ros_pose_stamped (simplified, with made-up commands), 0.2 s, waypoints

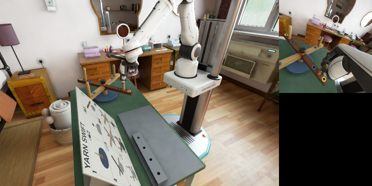R 518 -132 172, 12 -18 -98, -53 -84 9, 7, tips 21 52 176, 34 78 178, 9 81 177, -14 61 80, -31 59 72. Base. Camera 882 619 577, -47 -71 -53, -84 55 0
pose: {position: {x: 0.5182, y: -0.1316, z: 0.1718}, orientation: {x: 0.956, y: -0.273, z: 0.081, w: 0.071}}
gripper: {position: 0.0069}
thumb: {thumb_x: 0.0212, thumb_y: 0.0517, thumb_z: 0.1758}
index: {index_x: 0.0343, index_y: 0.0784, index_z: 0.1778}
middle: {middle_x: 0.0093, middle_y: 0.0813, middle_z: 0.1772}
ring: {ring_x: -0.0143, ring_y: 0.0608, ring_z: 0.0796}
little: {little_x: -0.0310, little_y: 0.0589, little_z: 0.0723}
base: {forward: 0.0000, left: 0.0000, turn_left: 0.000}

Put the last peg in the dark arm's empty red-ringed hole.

pose: {position: {x: 0.5165, y: -0.1319, z: 0.1624}, orientation: {x: 0.956, y: -0.273, z: 0.078, w: 0.069}}
gripper: {position: 0.0000}
thumb: {thumb_x: 0.0240, thumb_y: 0.0776, thumb_z: 0.1662}
index: {index_x: 0.0303, index_y: 0.0653, index_z: 0.1728}
middle: {middle_x: 0.0085, middle_y: 0.0690, middle_z: 0.1722}
ring: {ring_x: -0.0145, ring_y: 0.0610, ring_z: 0.0792}
little: {little_x: -0.0305, little_y: 0.0595, little_z: 0.0728}
base: {forward: 0.0000, left: 0.0001, turn_left: 0.000}
